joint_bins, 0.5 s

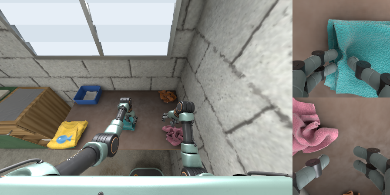R joints 3 -6 108 6 -103 -68, 458 -161 162, 14 21 -97, 32 91 24, 36, tips 0 -27 145, 12 26 147, -12 26 146. L joints 28 -10 51 -2 -89 -90, 511 122 39, -17 -10 -98, 9 99 -12, 15, tips 0 18 145, 12 -14 146, -12 -14 147. Torso joints 909. Base. Head 0 50. Camera 131 0 826, 64 0 -77, 0 -100 0

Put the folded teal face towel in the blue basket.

128 128 128 128 128 128 72 128 128 128 128 128 128 128 128 128 124 130 152 137 109 127 69 128 134 128 128 119 128 128 120 128 128 128 128 128 128 128
